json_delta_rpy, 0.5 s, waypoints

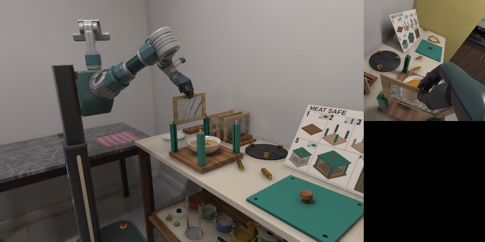R 450 -263 313, 32 -5 -95, -4 -100 4, 1, tips 15 38 124, 24 54 126, 6 55 125, -10 43 56, -22 42 51. Base. Camera -255 -1238 476, 54 81 -24, 82 -56 -5

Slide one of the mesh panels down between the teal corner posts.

{"arm": {"position": {"x": 0.1, "y": -0.2, "z": -80.4}, "grip": 0.00, "thumb": {"thumb_x": 2.6, "thumb_y": 16.8, "thumb_z": -6.1}, "index": {"index_x": -2.3, "index_y": -10.2, "index_z": -4.0}, "middle": {"middle_x": -1.1, "middle_y": -8.2, "middle_z": -4.2}, "ring": {"ring_x": -0.2, "ring_y": -0.2, "ring_z": 0.0}, "little": {"little_x": 0.7, "little_y": -0.8, "little_z": 0.7}}}
